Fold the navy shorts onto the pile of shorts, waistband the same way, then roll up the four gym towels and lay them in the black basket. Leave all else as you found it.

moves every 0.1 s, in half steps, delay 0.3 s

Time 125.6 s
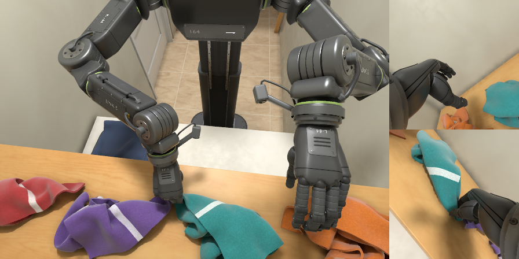C562 R477638280500600499511499401000t513544603i513555605m505537559r492533552l483533547e419599356 L529588265493587450513550586062t512498604i517423606m504423605r490423602l477422591e589605338

Rr500500498l500500498
Rr500501498l500501498
Rm500500498
Rm500500498
Rr499501499
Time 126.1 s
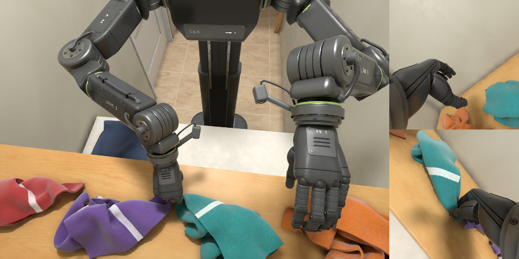C562 R477638280500600499511499401000t513544603i513555605m505538556r492533549l482534544e419599356 L529588265493587450513550586062t512498604i517423606m504423605r490423602l477422591e589605338

Rm500500498l500501500
hold
Rr500501500
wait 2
R498492504
R499486506497500500500
R499476508494500499500
R497470510492500499500e489486506
R498464511492500499500e488484507
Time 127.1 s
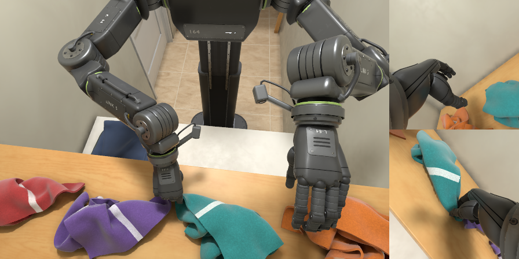C562 R477637280500600499511499401000t513544603i513555605m505538554r492536547l482535543e419599356 L529588264493587450513550586062t512498604i517423606m504423605r490423602l477422591e589605338

R498462511492500499500e488484507
R500466510492500499500e492486503
R499468508492500499500
R498474507
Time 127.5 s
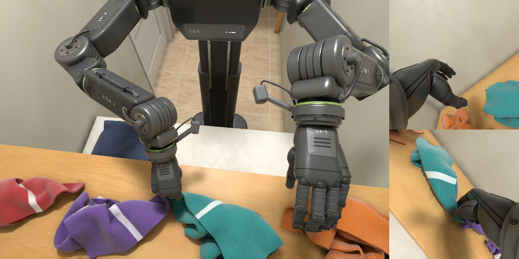C562 R477633280500600495511495401000t513544603i513555605m505538554r492536547l482535543e417597357 L529588264493586450513550586062t512498604i517423606m504423605r490423602l477422591e589605339

R498480507494500499500
R499488506
hold
hold
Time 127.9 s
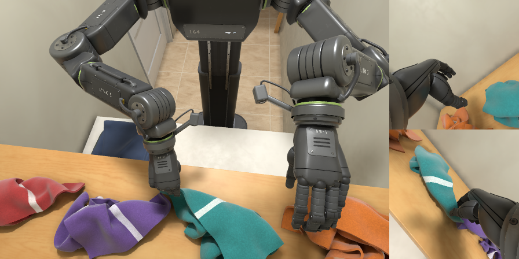C562 R477628281501600491511491401000t513544603i513555605m505538554r492536547l482535543e416595357 L529588264493587450513550586062t512498604i517423606m504423605r490423602l477422591e589606338

hold
R502482506494498499500
R503464510486496498500
R506438518475494497500
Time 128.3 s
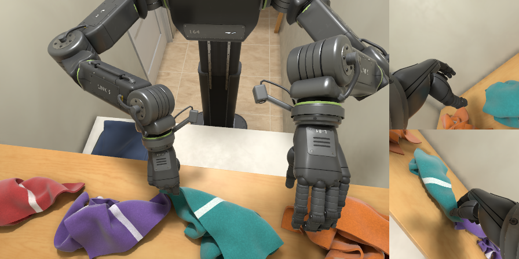C562 R477627282501599490511489401000t513544603i513555605m505538554r492536547l482535543e415595358 L529588265493587450513550586062t512498604i517423606m504423605r490423602l477422591e589605338

R508422524468494494500
R512412529462492493500
R515408529461492492500
R517406530460490493500e479480516
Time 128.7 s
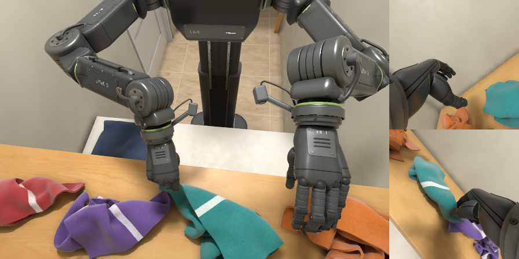C562 R478621282502598481513481403000t514544603i513555605m505538554r492536547l482535543e414594359 L529588264493587450513550586062t512498604i517423606m504423605r490423602l477422591e589606338

R520408530462492493500
R521408531462492493500
R525410533464494492500
R528412534464494492500
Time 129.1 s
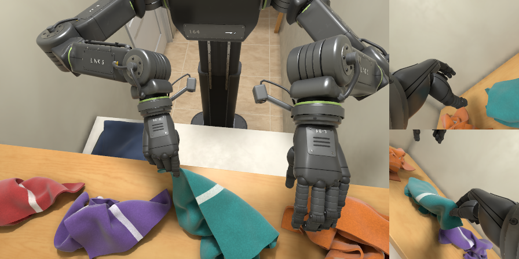C562 R480606286507592461516460410000t514544603i513555605m505538554r492536547l482535543e409591362 L529588265493587450513550586062t512498604i517423606m504423605r490423602l477422591e589606338

R531414534466496491500
R531422534468496491500e506484498
R530430533472496493500
R523446527476498495500
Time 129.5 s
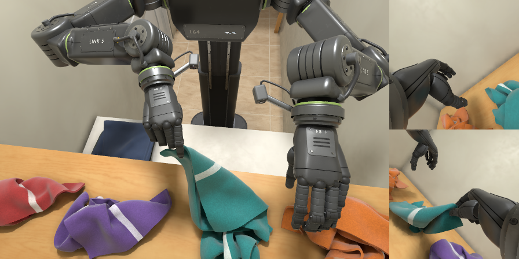C562 R484592290512582444517442420000t514544603i513555605m505538553r492536547l482535543e407588363 L529588265493587450513550586062t512498604i517423606m504423605r490423602l477422591e589606338

R519460521482498496500
R510476513
R506486508
hold
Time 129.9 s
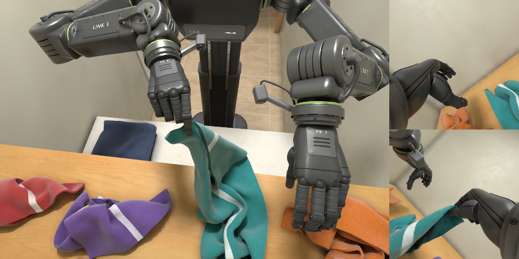C562 R489581294515572432516431430000t514545603i513555605m505538553r492536547l482535543e408586363 L529588265493587450513550586062t512498604i517423606m504423605r490423602l477422591e589606338

hold
hold
hold
B498500500
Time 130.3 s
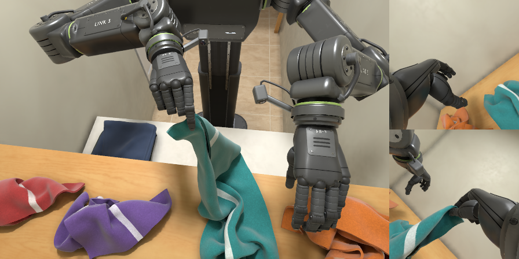C562 R490578295516570430516428432000t514545603i513555605m505538553r492536547l482535543e409586363 L529588264493587450513550586062t512498604i517423606m504423605r490423602l477422591e589606338

B489501500
B474503500
B460505500
B449506500
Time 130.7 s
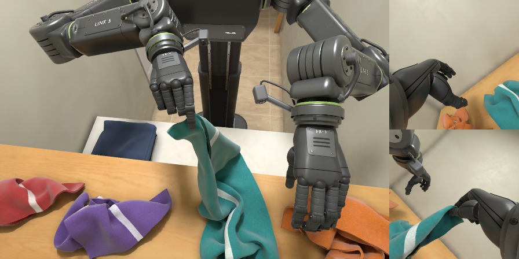C562 R490578295516570430516428432000t514545603i513555605m505538553r492536547l482535543e409585363 L529589265493587451513550586062t512498604i517423606m504423605r490423602l477422591e589606339

B441506500
B438507500
B441507500
B448506500
